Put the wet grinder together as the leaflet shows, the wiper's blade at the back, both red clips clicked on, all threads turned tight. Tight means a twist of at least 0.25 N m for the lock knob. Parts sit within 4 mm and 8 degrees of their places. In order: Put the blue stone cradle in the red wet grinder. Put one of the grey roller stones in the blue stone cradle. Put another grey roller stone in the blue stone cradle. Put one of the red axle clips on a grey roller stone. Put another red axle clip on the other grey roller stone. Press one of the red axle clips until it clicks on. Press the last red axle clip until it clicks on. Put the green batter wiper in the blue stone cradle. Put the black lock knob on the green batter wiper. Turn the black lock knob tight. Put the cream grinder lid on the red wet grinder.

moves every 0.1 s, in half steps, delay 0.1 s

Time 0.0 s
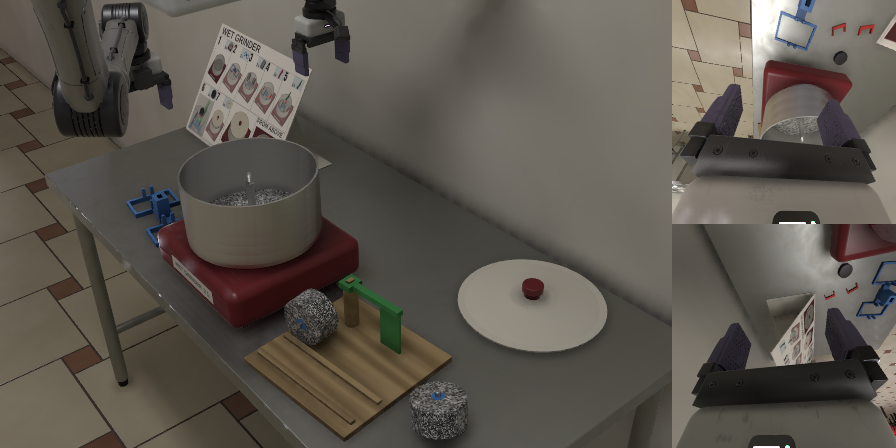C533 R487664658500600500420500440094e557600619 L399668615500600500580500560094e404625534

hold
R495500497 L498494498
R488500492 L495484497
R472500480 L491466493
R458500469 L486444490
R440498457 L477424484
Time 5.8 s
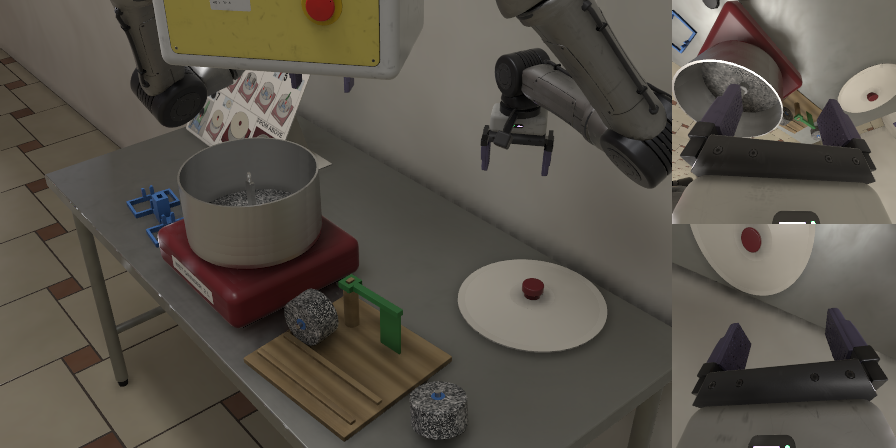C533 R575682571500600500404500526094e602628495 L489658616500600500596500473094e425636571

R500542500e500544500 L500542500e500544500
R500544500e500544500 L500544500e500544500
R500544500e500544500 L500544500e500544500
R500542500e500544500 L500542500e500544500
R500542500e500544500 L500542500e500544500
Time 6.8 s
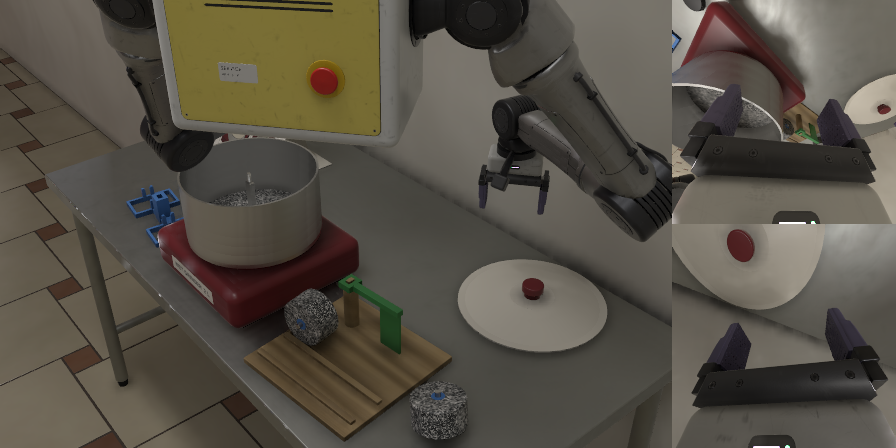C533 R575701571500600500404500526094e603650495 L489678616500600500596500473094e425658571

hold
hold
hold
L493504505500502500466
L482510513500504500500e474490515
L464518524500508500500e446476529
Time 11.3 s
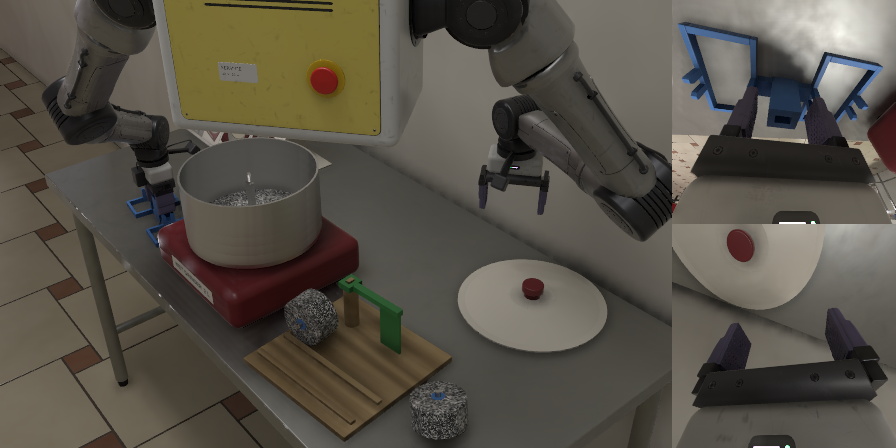C533 R575701571500600500404500527094e603650495 L393735639500600500550500413060e385643571

L500500500500500500460
L500500500500500500460
L500500500500500500462
hold
hold
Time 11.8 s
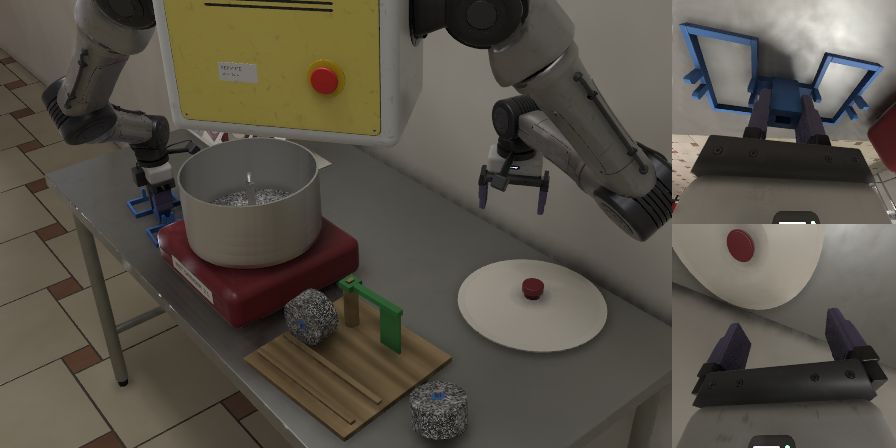C533 R575701571500600500404500527094e603650495 L393735639500600500550500413032e385643571

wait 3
R501502494502498498470 L500490500
R501504484503494495500 L500476500
R500506465507488493500 L498454502
R502508451510484488500 L498434500
R505510434513478484500 L498412500500498500500
R503512424515474479500 L500398500
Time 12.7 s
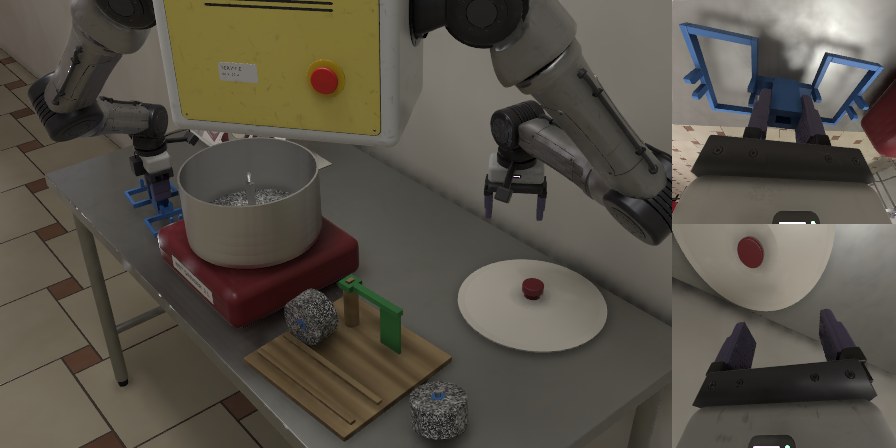C533 R575702567504600504402503521080e605648488 L393729639500600501550501414032e378640569

R504514416517472479500 L500388500498498500500
R504514416517472479500 L500386502498496498500
R504512416517472479500 L500386500500496498500
R502512416519470479500 L502386498
R502512416519470479500 L510388490500498500500
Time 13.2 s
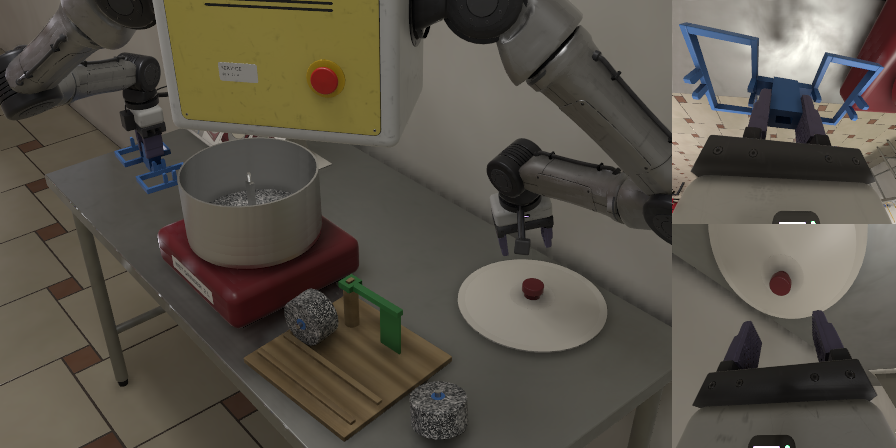C533 R577705547519596521402520499064e611637469 L393701639500600500552500415032e365628566

R502512416517472479500 L523392482498496500500
R502510418516472477500 L543408464498496500500
R502512416516472477500 L560428449500496500500
R502512416517472479500 L574456435500496500500
R502510416519470479500e499464460 L583478427500496498500
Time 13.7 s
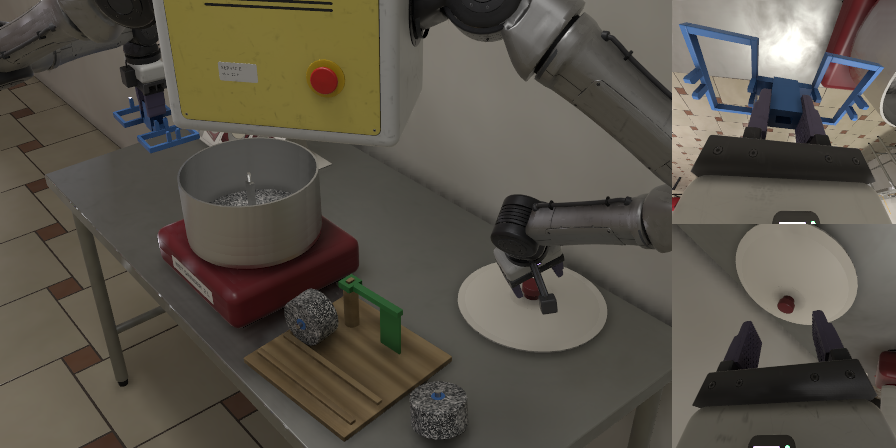C533 R577708525529586542411540479064e613626454 L400675634499600500555501416032e356617565

R498510419519470479500e496472464 L587492424498496498500
R494510420517472479500 L587498424
R489512423516472477500 L587500424500496500500
R483512426518472477500 L587502424
R476514429519470479500 L587500424500498498500
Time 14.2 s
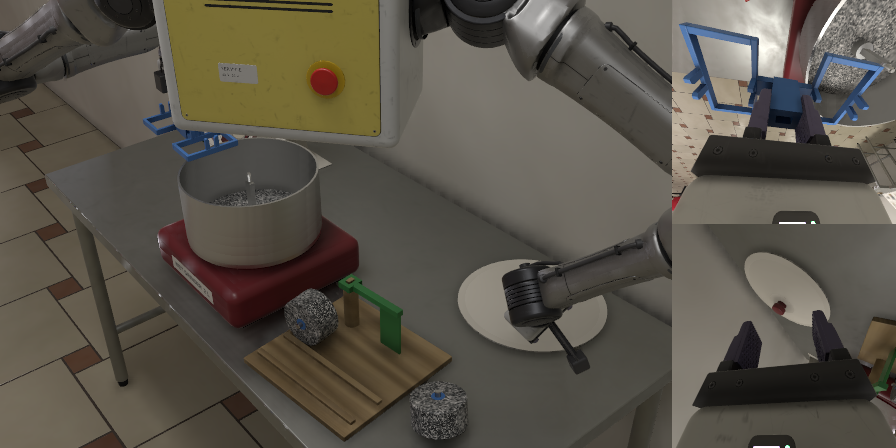C533 R577711504530573562427559466064e611619444 L421670615499600500557500418032e359622563

R468514432517470479500 L587500424498498498500
R463514437517472479500 L585500425500496500500
R455514441519472479500 L581502427500496500500
R448516442519472479500 L569506440
R442516445517470479500 L553514454e538530508
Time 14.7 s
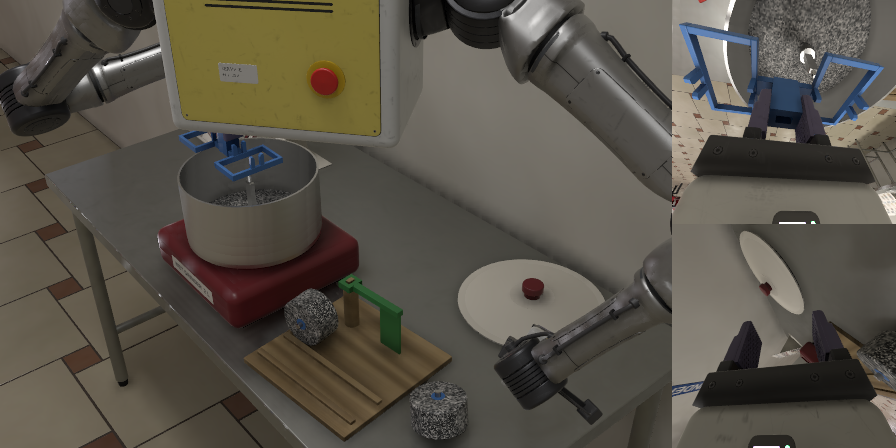C533 R569715484523554581453579461064e602623436 L445671594500600501560501420032e370637563

R435516450517470479500 L528520475e516506509
R431518453517472479500 L509520492e499494508
R427520452517472479500 L500514500e496494503
R427520452517472479500 Le498498500
R429518453517472479500 L500500500
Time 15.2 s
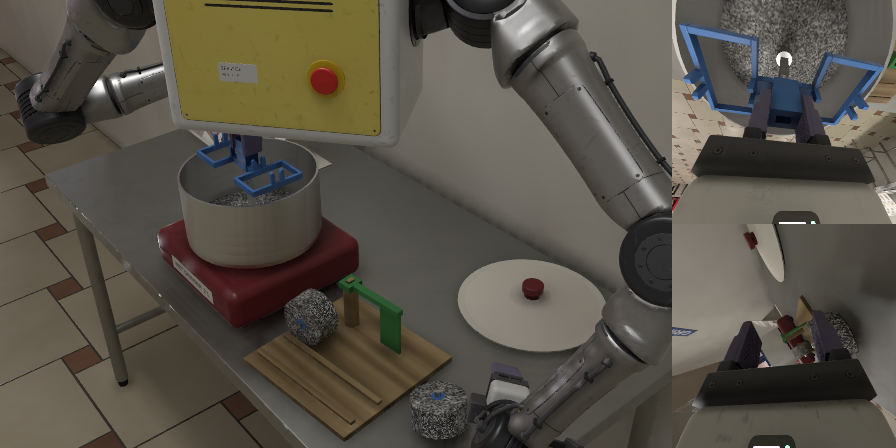C533 R554719471511538592477591465064e588632432 L453675587500600500560500420032e375640565

R429520455517472479500
R438530472511478484500
R452538492508486488500
R473536507
R485526509
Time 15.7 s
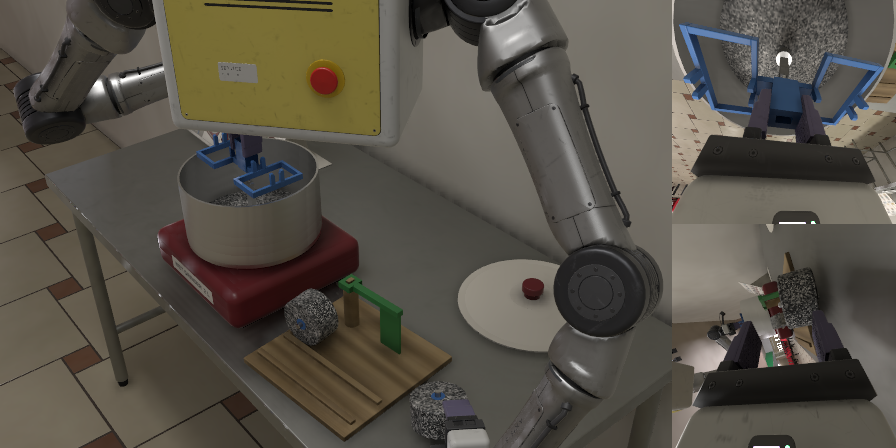C533 R535726461494524597501597476064e572643434 L452675587500600500560500420032e375640565

R497514505
hold
hold
R500500500
L500500500
L500510498500498500500
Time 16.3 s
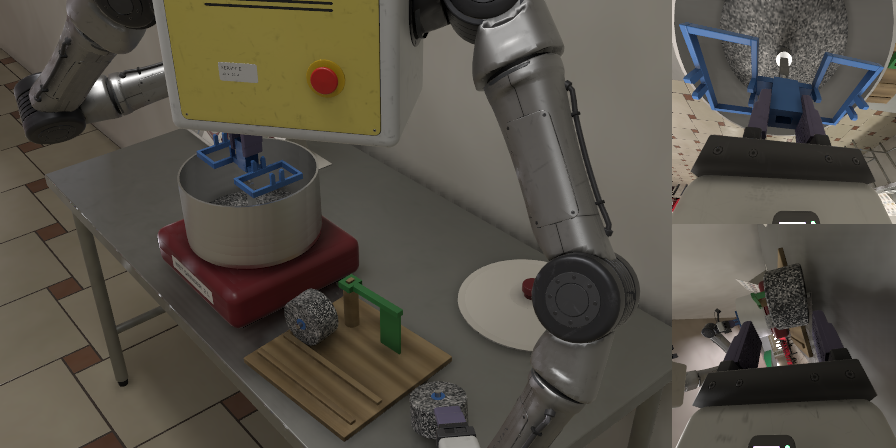C533 R534730462494524597502597476064e568646436 L453675587500600500560500420032e375640565

R500500500500498500500 L498520498
R500500500 L498532498
L500538500
L500540500
L500544500
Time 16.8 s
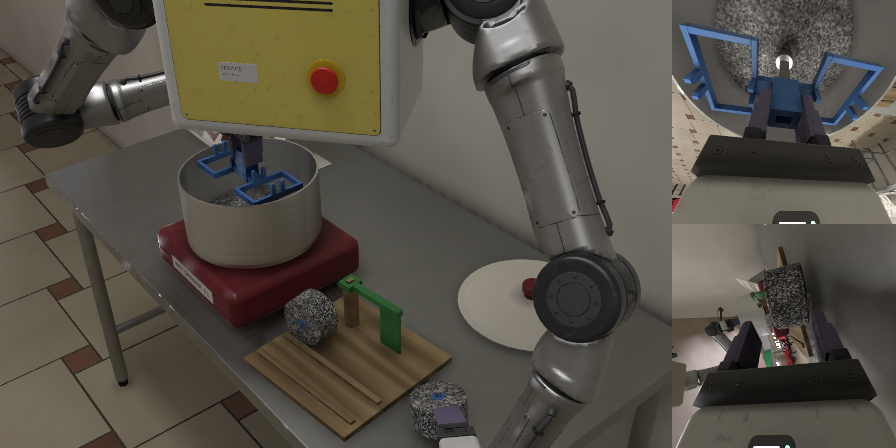C533 R534730462493524597502597476064e568646436 L452681587500600500561500421032e375641563

L500552500
L500560500
L500556500
L500548500
L500534500
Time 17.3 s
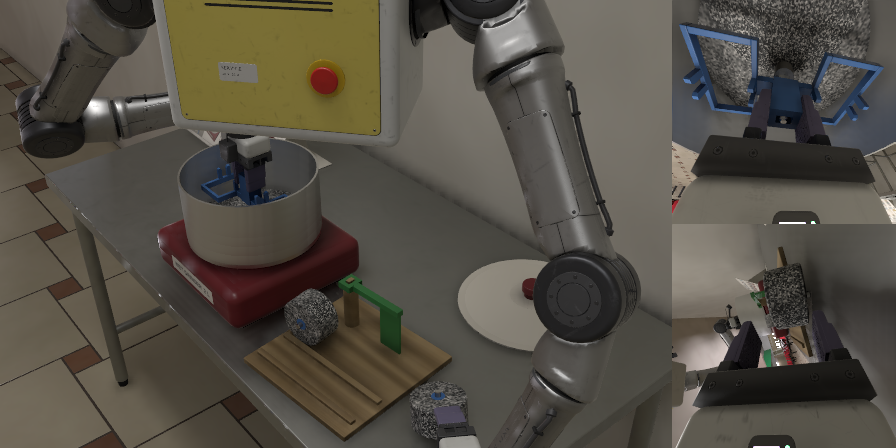C533 R534730462493524597502597476064e568646436 L452695587500600500561500421032e376644559

L500524500
L500512500
hold
hold
L500504500500500500516
hold
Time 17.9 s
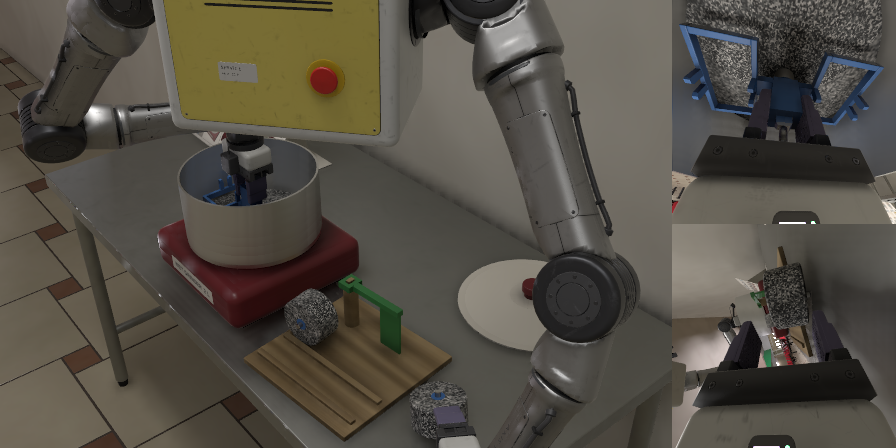C533 R534730462493524597502597476064e568646436 L452700587500600500561500421032e377645558

hold
hold
L500500500
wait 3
R500502502500498500500
R501502506500494500500
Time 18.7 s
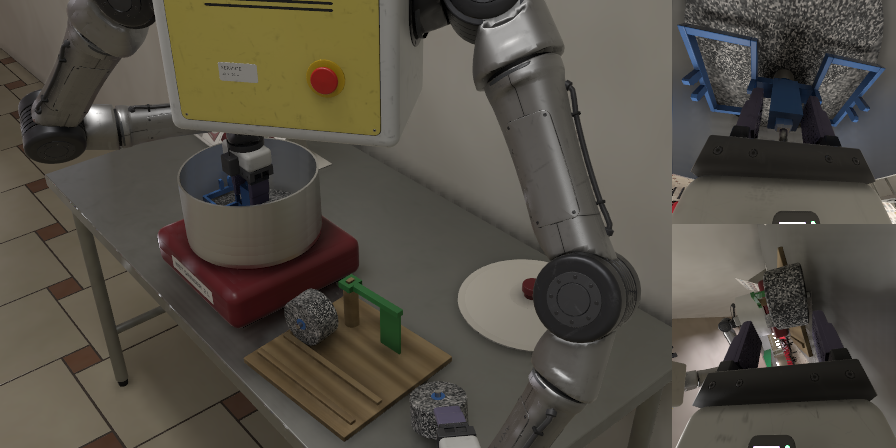C533 R534730462493524597502597476064e568646436 L452701587500600500561500421048e377645558

R504504511502488500500
R507506515502484500500
R509508519502482500500
R505506519502484502500
R502506522502488502500
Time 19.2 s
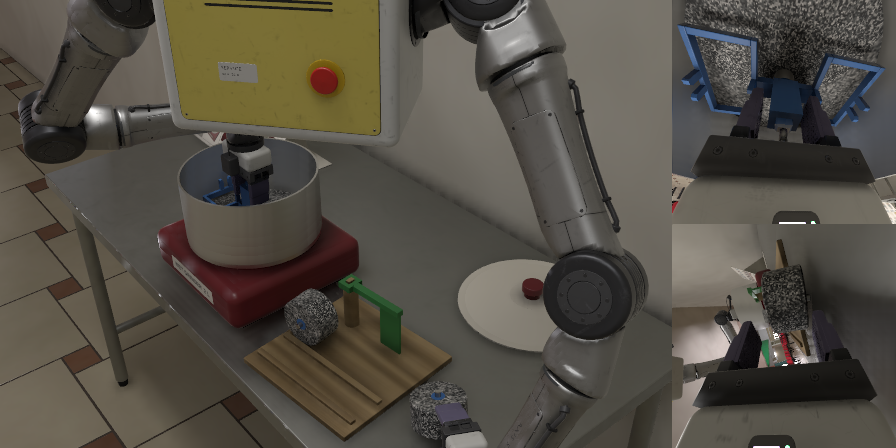C533 R534731465484523596504597477064e572647439 L452701587500600500561500421048e377645558

R496506525
R494506525
R494506525
R495506521
R497504517
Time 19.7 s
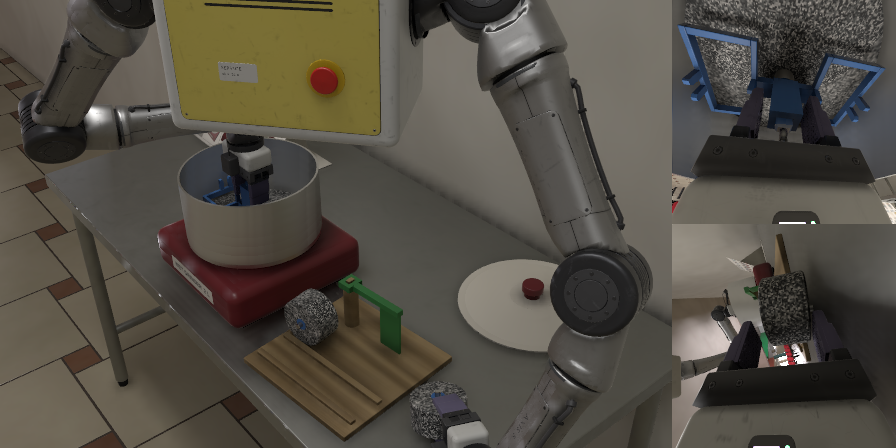C533 R534733471477522595505598479064e574648442 L452701587500600500561500421048e377645558

R497502509
hold
R500500500
R500500500500500500460
R500500500500500500460
R500500500500500500460
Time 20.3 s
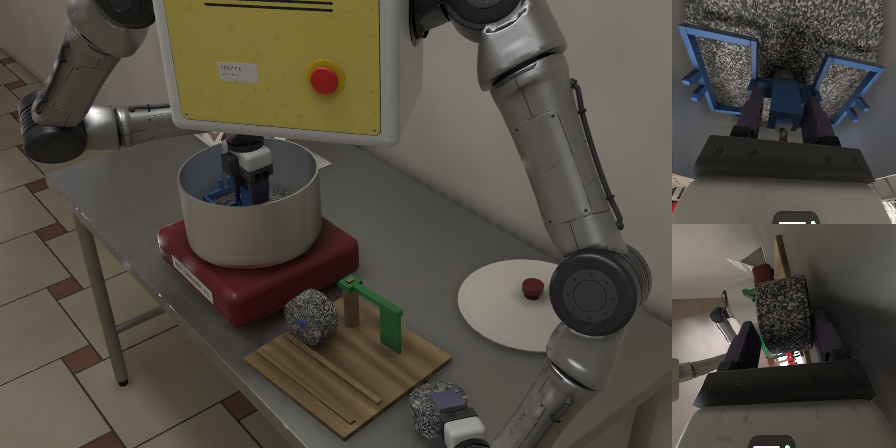C533 R533733474477522595505598479064e574649443 L452701587500600500561500421048e377645558

hold
R500498500500500500460
R500498500500500500490
R500498500500500500490
R500498500500500500490
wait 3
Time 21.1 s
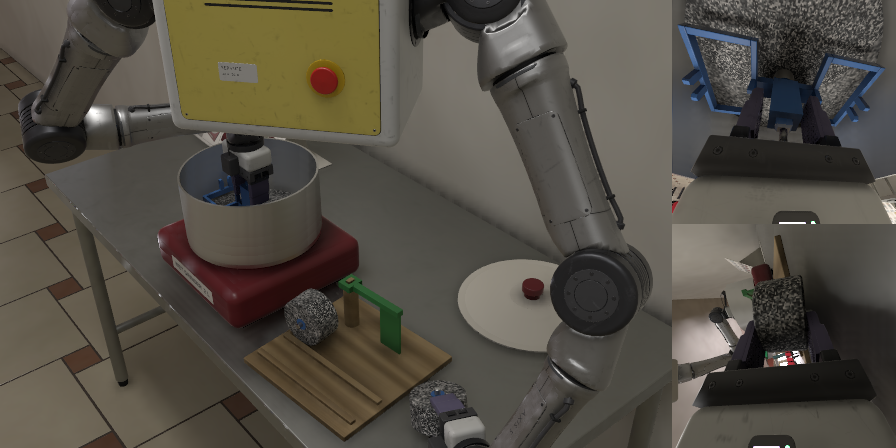C533 R533734474478523595505597478051e575648442 L452701587500600500561500421048e377645558

hold
R500490500
R502478500500500500500
R511468502494500499500
R519468507487498496500
R530472511483498493500
R535480512478498492500
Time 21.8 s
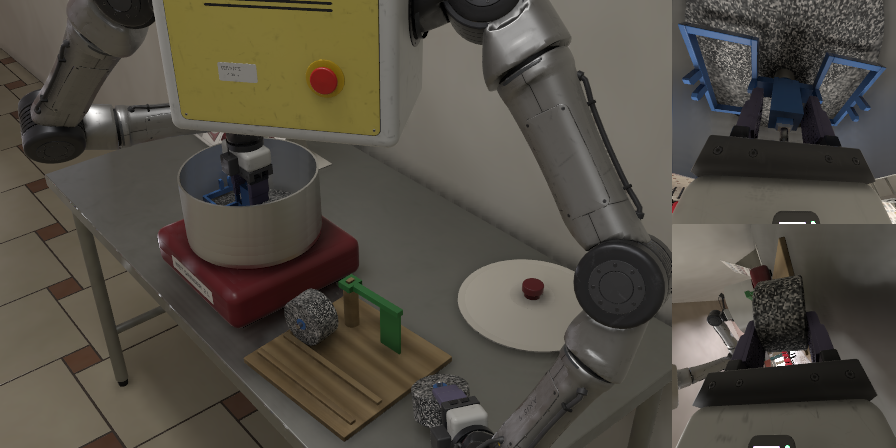C533 R535729474478529593507596471051e582643440 L452701587500600500561500421048e377645558

R537486512474498492500
R537488512472496493500
R539486512472496491500
R539486514472496491500
R539486512472498493500
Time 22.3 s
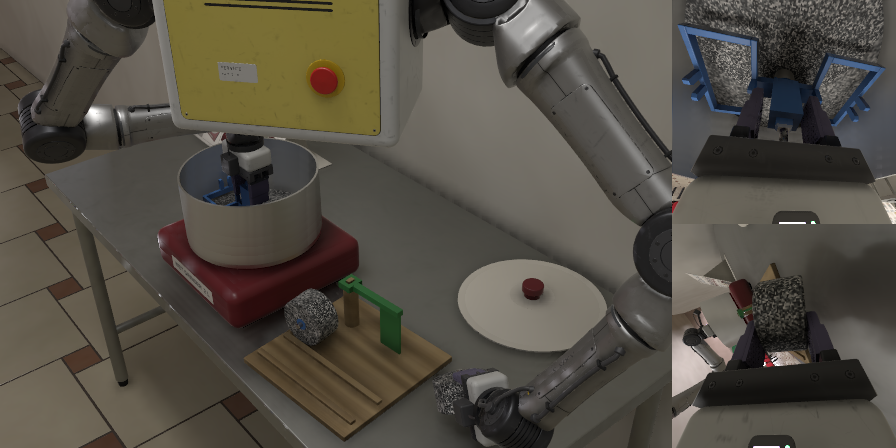C533 R543726478478551583515586451051e597631439 L452701587500600500561500421048e377645558

R537486514474498492500
R537484514474496490500
R535484514472496491500
R533482517472498491500
R531480517472498491500
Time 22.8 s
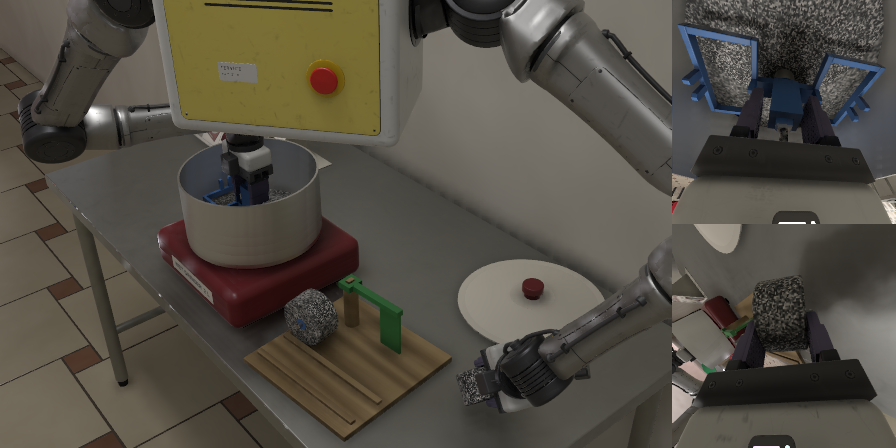C533 R554723482482576563524565428051e606621440 L452701587500600500561500421048e377645558

R532480519472496491500
R532480521472496493500
R530478521470496493500
R528476520470498491500
R528476520470498491500
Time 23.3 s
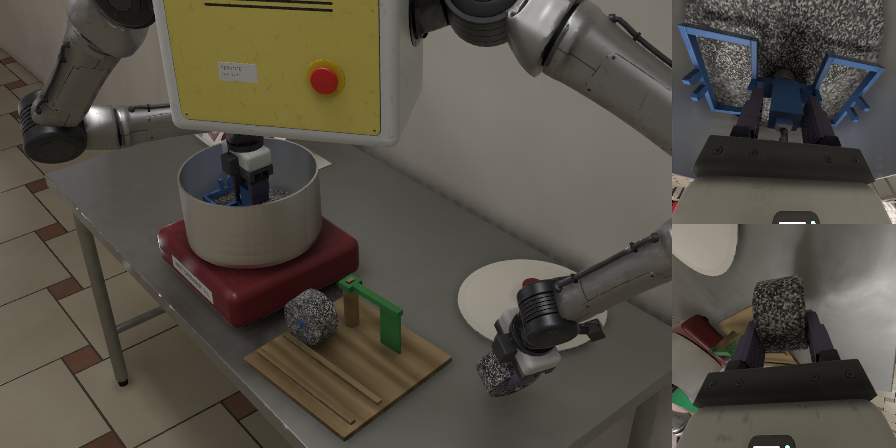C533 R562719487488591540531541414051e617615449 L452701587500600500561500421048e377645558

R526476520470496491500
R526476522470496491500
R524476522472498491500
R519478519476498492500
R515480516481498493500
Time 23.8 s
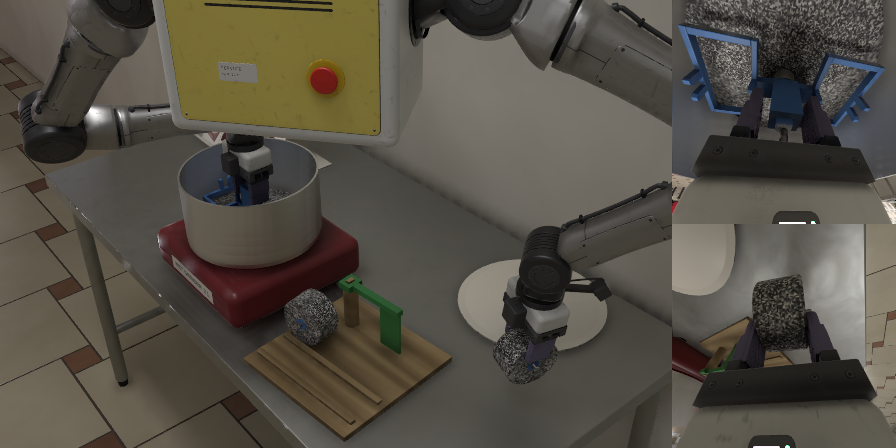C533 R568714492496599513536513408051e624613460 L452701587500600500561500421048e377645558

R512484512485498496500
R510488509491498497500
hold
hold
hold
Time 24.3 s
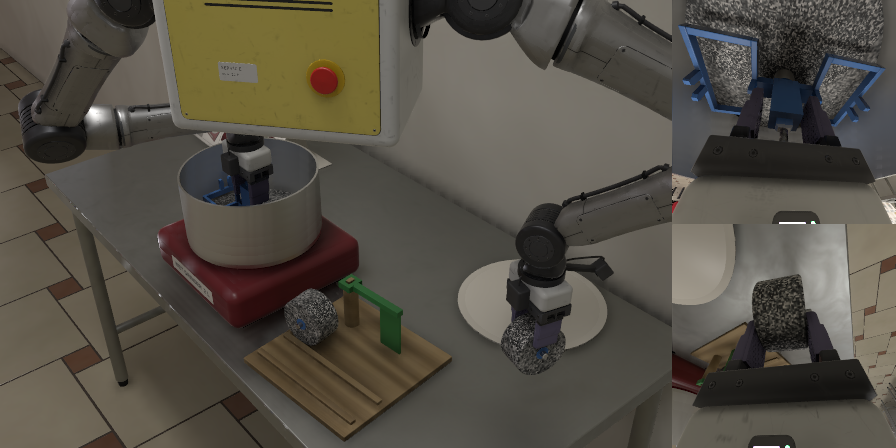C533 R571711495499600501538501407050e626612464 L452701587500600500561500421048e377645558

R502496500498500498500
R502494500
R500486500e503490504 L500492500e500492502
R500474500e502476502 L500478500e500478502
R502458502e502460502 L502464500e500464502
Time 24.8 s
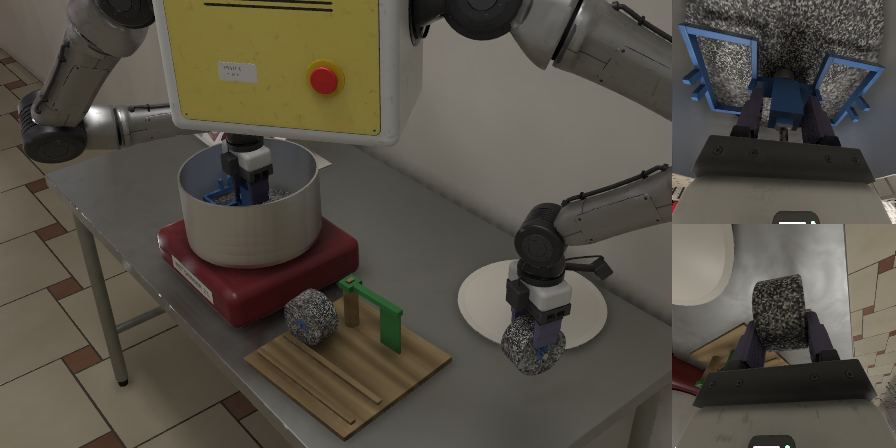C533 R570711494500600500538500407050e626612464 L452700587500600500561500421048e377645558

R502446502e504450501 L502452500e500456502
R502440500e506444501 L502446500e498454502
R500446500e504448499 L500450500e498456502
R500452500e502454500 L500456500e500458500
R500456500e500456500 L500460500e502458500
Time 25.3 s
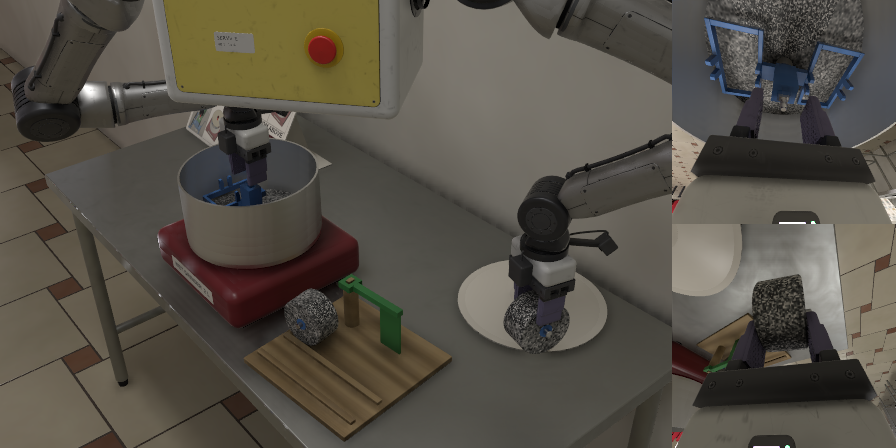C533 R571699495500600500538500407050e626601464 L452688587500600500561500421048e376634559

R500452500e500454500 L502458500e502456500
R500452500e500454500 L502458500e502456500
R500452500e502452500 L500456500e500456500
R500452500e502452502 L500456500e500456500
R500456500e500456500 L500462500e502458500
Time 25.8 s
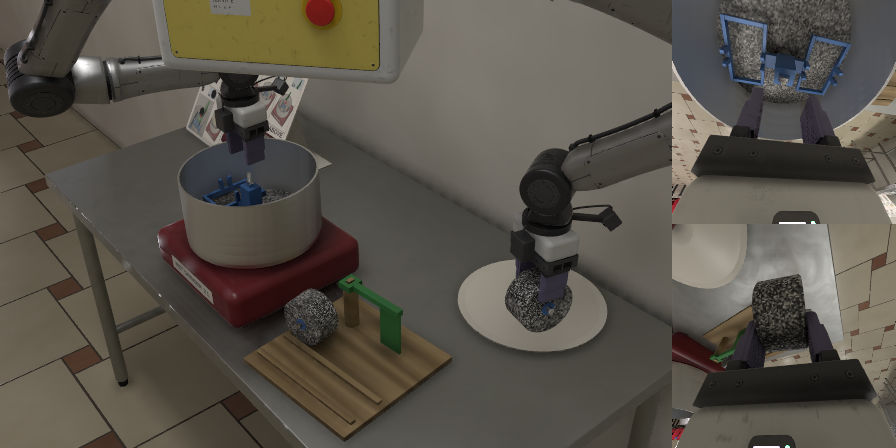C533 R571688495500600500538500407050e626590464 L452677587500600500561500421048e376623558

R502470500e498466498 L502476500e504466497
R502486500
hold
hold
hold
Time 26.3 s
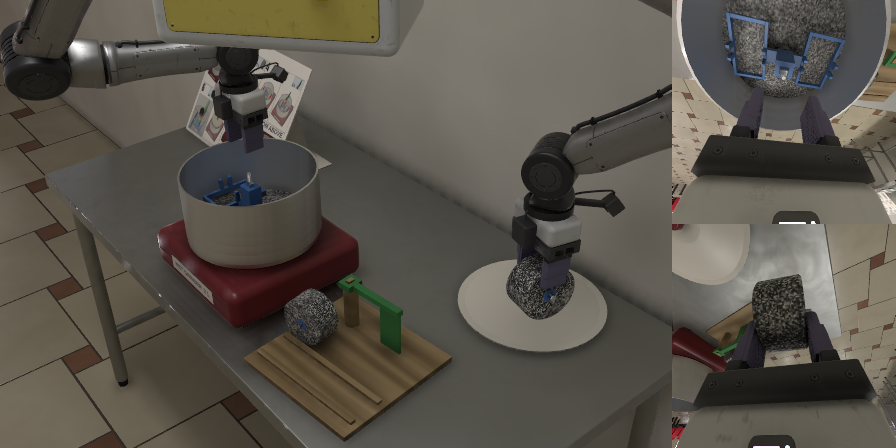C533 R571683495500600500538500407050e625584464 L452672587500600500561500421048e377616558

hold
B501501500
B504505499
L500498502 B510513496
B517522493
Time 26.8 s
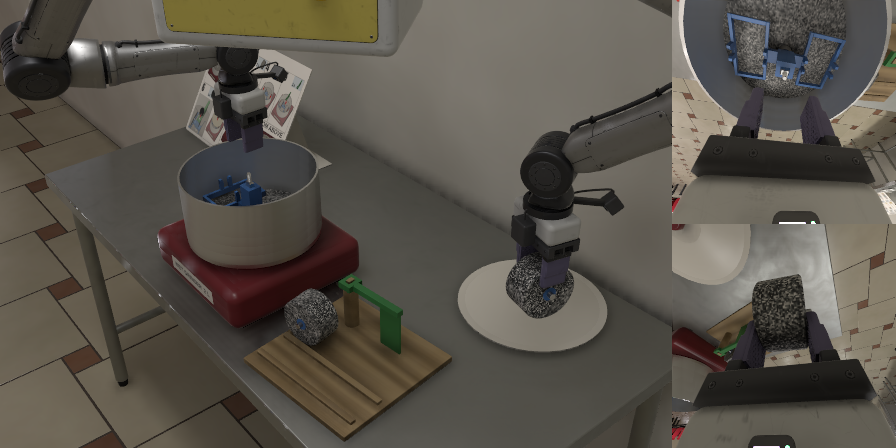C533 R570682495500600500538500407050e625584465 L452672588500600500561500421048e376616559

B523531490
B528538489
B533544487
B536550485
B538554483
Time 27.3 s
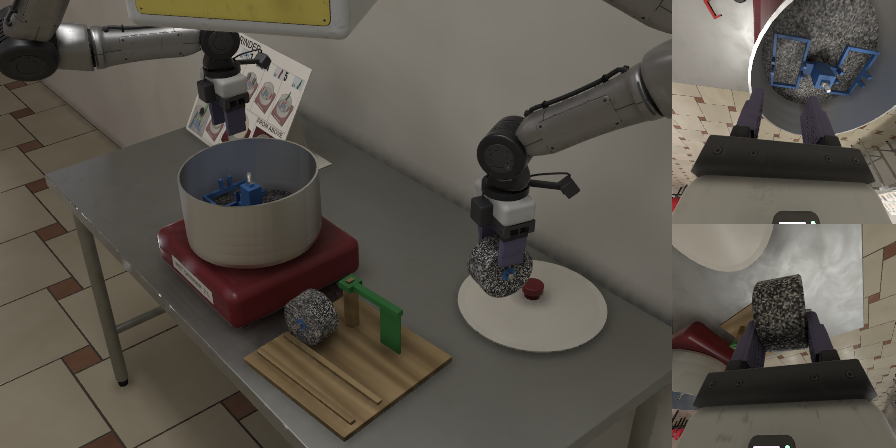C533 R556682510500600500534500406050e611584476 L441672608500600500558500418048e366616579

B540557483
B540559483
B538559483
B537558483
B534555484
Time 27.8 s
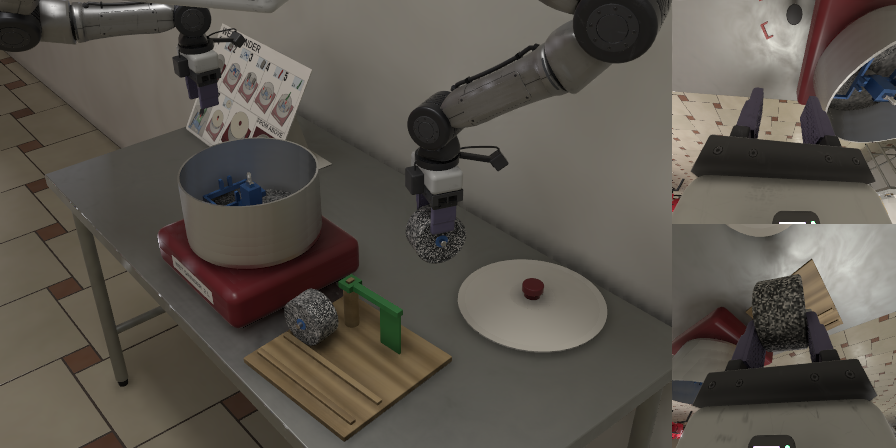C533 R533682534500600500528500404050e587584496 L424672639500600500552500415048e348616614

B531552485
B527546487
R502494498 B523539489
B517531491
B512522493
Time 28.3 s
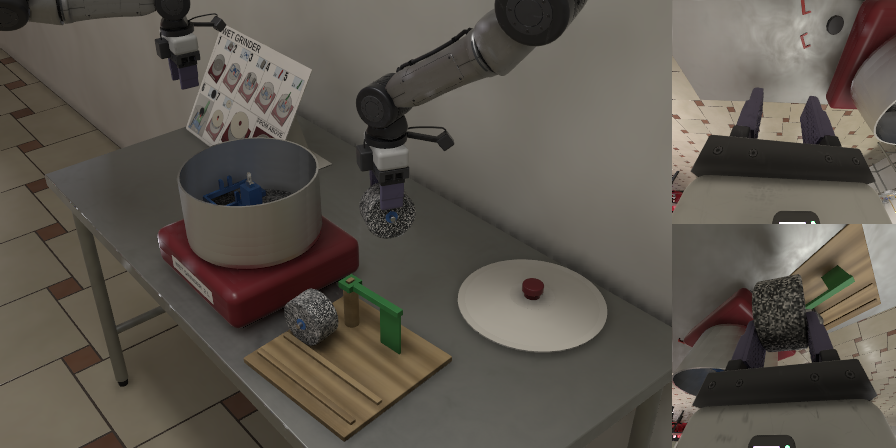C533 R516682552500600500524500403050e566584513 L413671661500600500549500413048e334616643

B507513496
hold
hold
hold
hold
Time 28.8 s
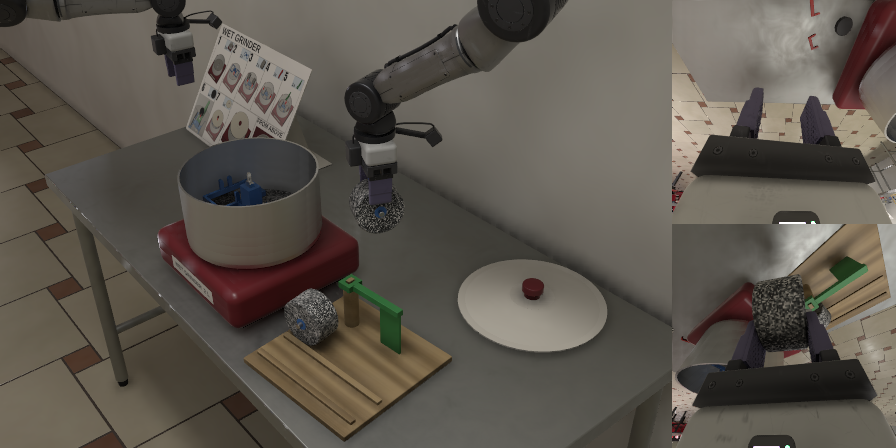C533 R511682556500600500522500403050e561584517 L409672666500600500547500412048e330616650

hold
hold
hold
R497490509500498500500
R493482517500496500500
R486472535500494500500
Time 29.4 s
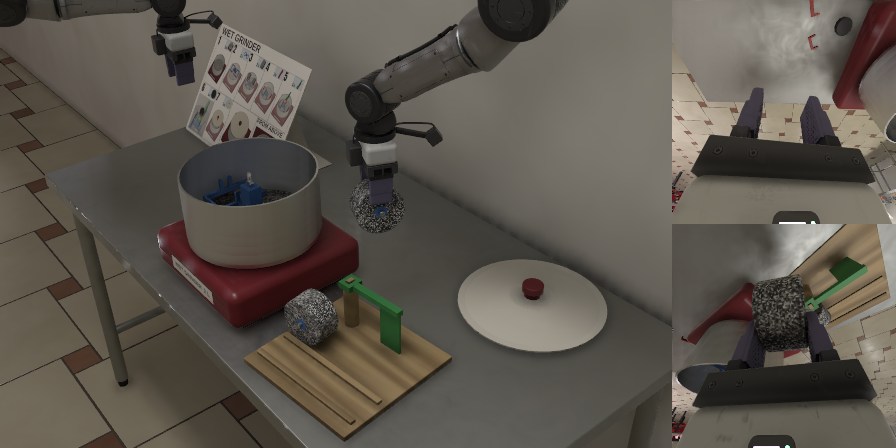C533 R511682556500600500523500403050e561584517 L410672666500600500547500412048e330616650

R480462550500490500500
R473450569502486502500
R465442581502484502500
R453440581502480502500
R437444572502478502500
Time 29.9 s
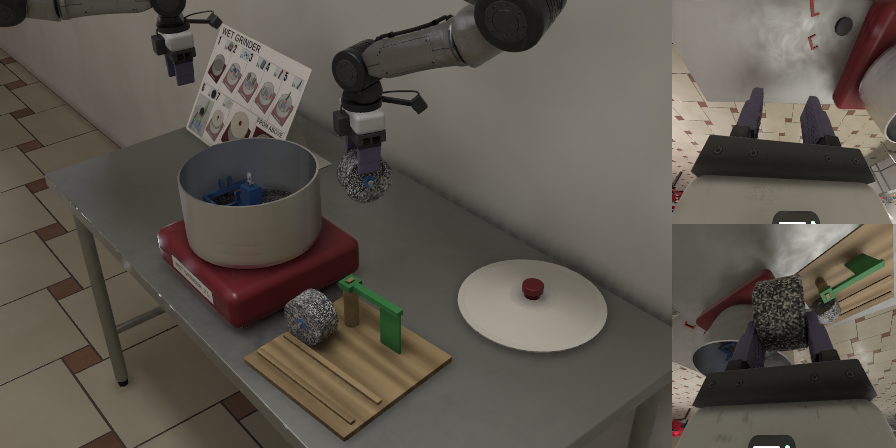C533 R505672570500600500532500405050e560590522 L410672666500600500547500412048e330616650

R417458547502478502500
R400472519502478500500
R389486492502478502500
R390496476500480502500
R395508469500482502500
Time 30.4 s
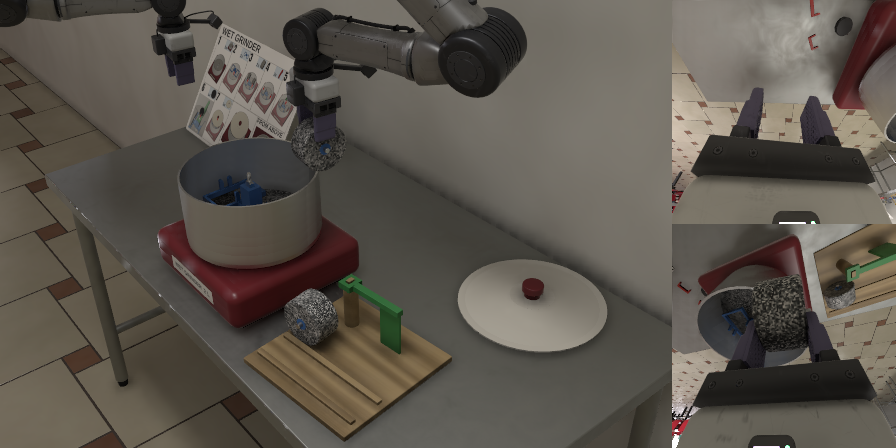C533 R483664580499600502551502414050e548610529 L410672666500600500547500412048e330616650

R404518470500484502500
R431536477500490502500
R465548488500494502500
R491542495500498500500
R500526500
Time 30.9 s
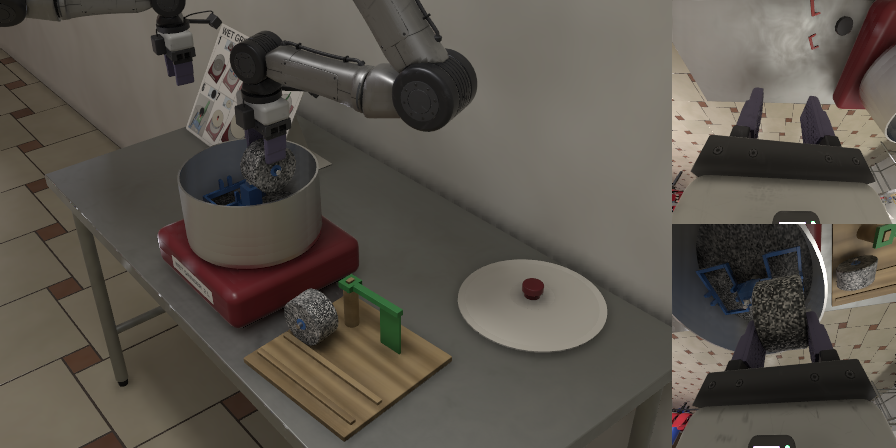C533 R463672573498600502561503420050e533622529 L409672666500600500547500412048e330616650

R500510500
hold
hold
hold
R500502500
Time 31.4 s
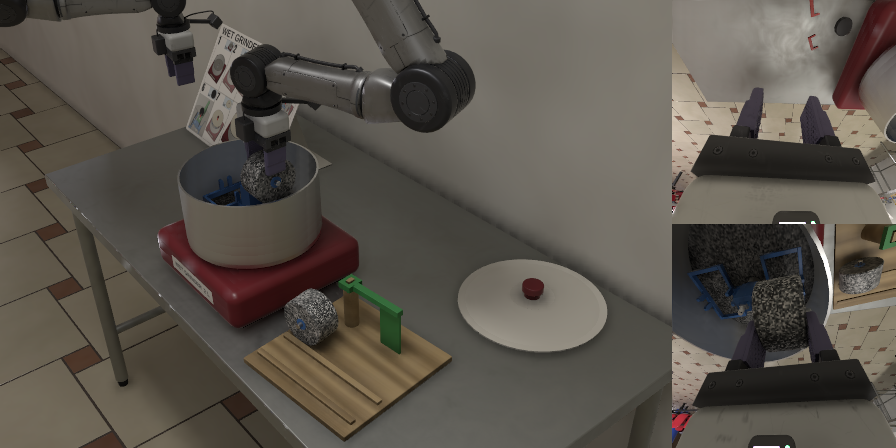C533 R463676573498600502561503420050e533622529 L410672666500600500547500412048e330616650

R500512500
R500530500498500498500
R500544500
R500552502
R500550500
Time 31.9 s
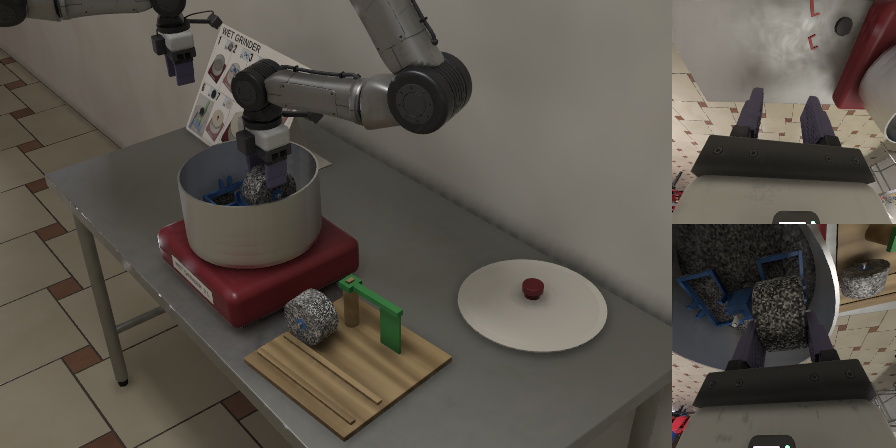C533 R463683573499600501561502420050e531623530 L410672666500600500547500412048e330616650

R500544500
R500538502
R500532502
R500526502
R498518500
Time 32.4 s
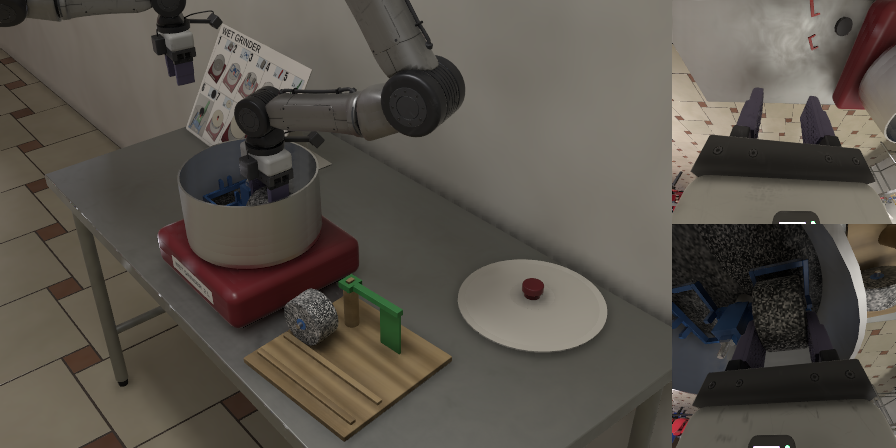C533 R463696574499600501561502420050e529625531 L410672666500600500547500412048e330616650

R500512500
hold
hold
R502504500500500498512
hold
hold
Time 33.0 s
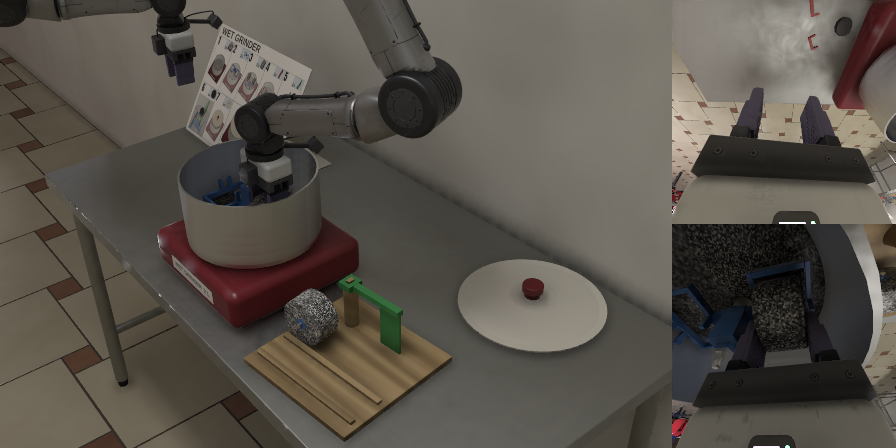C533 R462699574499600501561501420050e528626532 L410672666500600500547500412048e330616650

R502504500500500500500
hold
hold
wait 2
R500490500
R500476500
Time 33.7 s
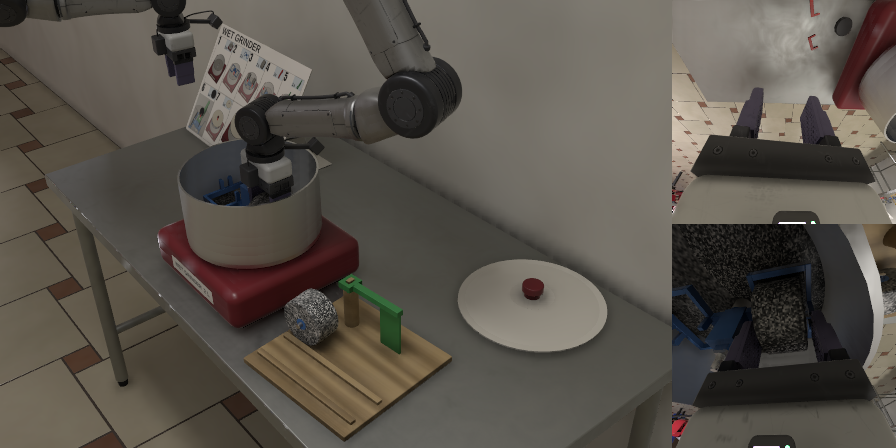C533 R462699574499600501561501420062e528626532 L410672666500600500547500412048e330616650

R500452500
R500432500500502500514
R500420498500514500500
R503422491500528500500
R510444474500536500500
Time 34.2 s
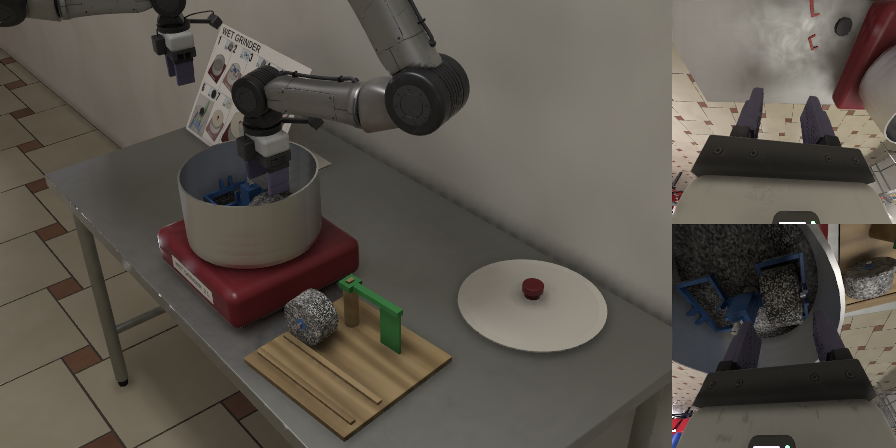C533 R462684573499600501555502417070e530624530 L410672667500600500547500412048e330616650

R519470456498540500500
R526490439498540498500
R529498434500542498500
R529502432500542500500
R527504434500540500500
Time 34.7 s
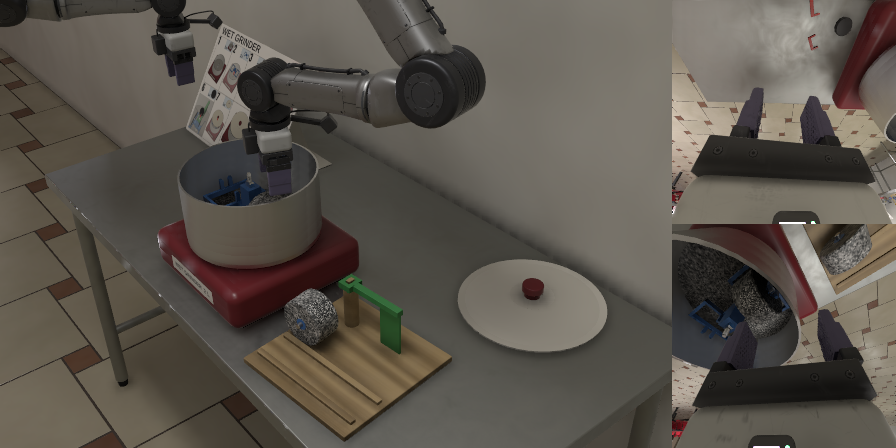C533 R468678560500600501522501403076e534615517 L410672666500600500547500412048e330616650

R526510437500540500500
R524516441500540500500
R523526445500542500500
R522534450498540500500
R517542457498540500500
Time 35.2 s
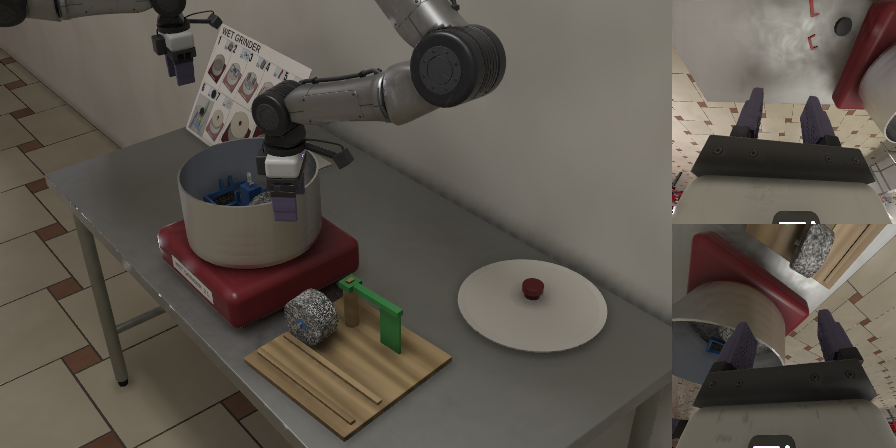C533 R475682545500600501485501401076e538603506 L410672666500600500547500412048e330616650

R516548461500540500500
R514554465500542500500
R515560467500540500500
R513564469500540500500
R511564472500538500500
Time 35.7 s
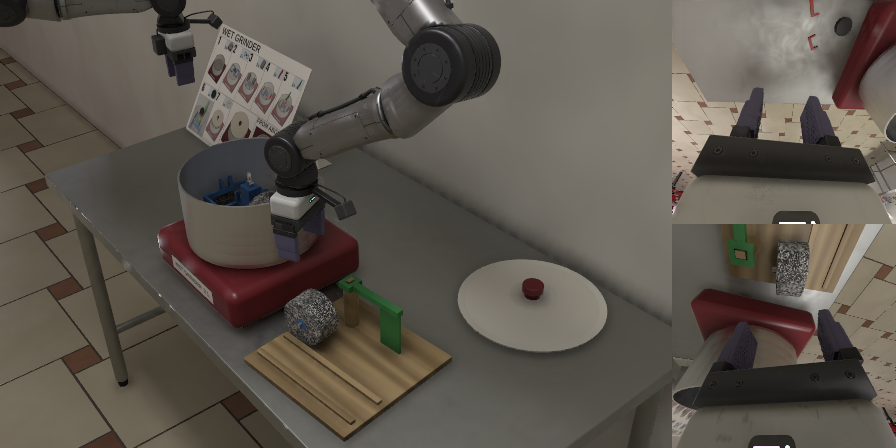C533 R479696535500600500451500413076e535601501 L410672666500600500547500412048e330616650

R510564476498532500500
R507562483498524500500
R505550491
R502532498500504500500
R500514500
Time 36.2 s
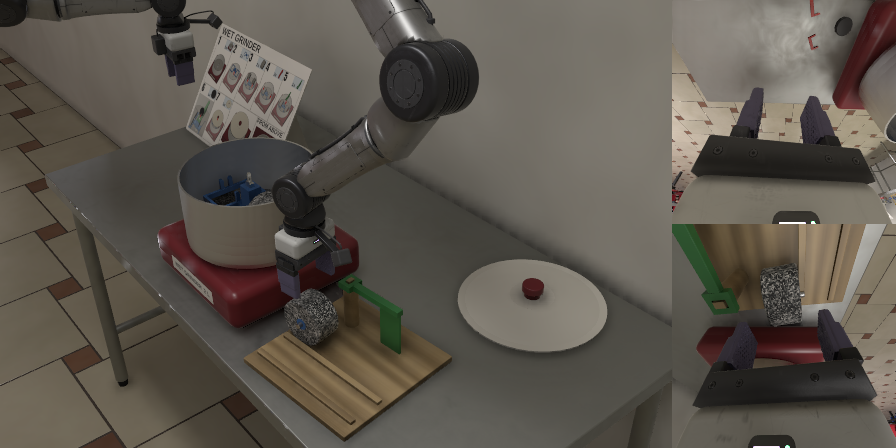C533 R481711531500600500434500425076e528605499 L410672666500600500547500412048e330616650

R500504500
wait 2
R500500500
hold
R498504500
R498510500500502498500
